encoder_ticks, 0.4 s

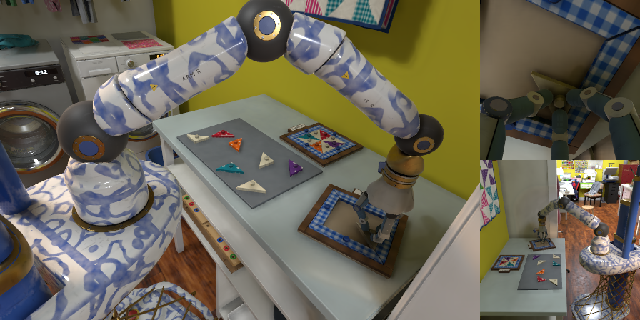R joints 43 54 -23 73 23 56 29, 377 -478 32, 1 0 -100, -16 -99 0, 18, tips 0 -18 146, 15 8 146, -14 8 146. Torso joints 505. Base. Camera -168 -445 520, 70 43 -57, 55 -83 4
2542,2667,1787,2884,2307,2688,2376,18,0,-18,146,15,8,146,-14,8,146,505,0,0,2048

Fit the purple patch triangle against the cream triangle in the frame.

2496,2591,1772,2958,2298,2655,2399,20,0,-17,146,16,9,146,-16,9,146,505,0,0,2048
